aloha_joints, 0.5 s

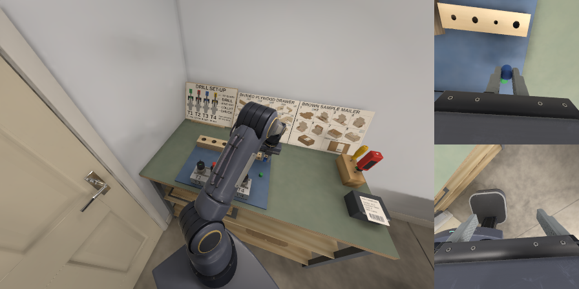R joints 9 4 14 94 -21 85 8, 391 -279 1197, 0 0 -100, 0 -100 0, 110. L joints -4 46 -27 77 0 54 22, 556 328 954, 1 0 -100, 59 -81 1, 20. Torso joints 581. Base. Head 54 45. Camera 22 65 1597, 42 57 -71, 80 -59 0
[-0.066, 0.807, -0.463, 1.339, -0.008, 0.949, 0.379, 0.18, 0.149, 0.061, 0.242, 1.639, -0.363, 1.484, 0.132, 1.00, 0.581, 0.000, 0.000, 0.000, 0.934, 0.784]

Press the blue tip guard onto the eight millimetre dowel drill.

[-0.165, 0.435, -0.555, 1.737, -0.131, 0.911, 0.366, 0.00, 0.149, 0.063, 0.242, 1.638, -0.364, 1.483, 0.133, 1.00, 0.581, 0.000, 0.000, 0.000, 0.932, 0.783]
